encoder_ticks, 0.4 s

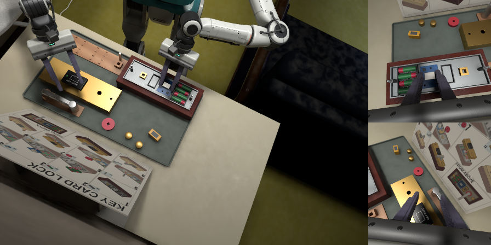R joints 68 52 -61 98 -104 68 3, 590 -201 126, 44 35 -83, 62 -78 0, 60. L joints 70 41 -76 121 -126 87 64, 479 116 79, 43 -10 -90, -22 -98 0, 35. Torso joints 391. Base. Camera 944 121 1044, -33 9 -94, -21 96 16
2819,2635,1351,3165,864,2826,2087,60,2846,2509,1187,3428,613,3039,2779,35,391,0,0,2048

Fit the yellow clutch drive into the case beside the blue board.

2818,2635,1351,3164,864,2826,2086,60,2887,2492,1217,3354,664,3033,2695,59,391,0,0,2048
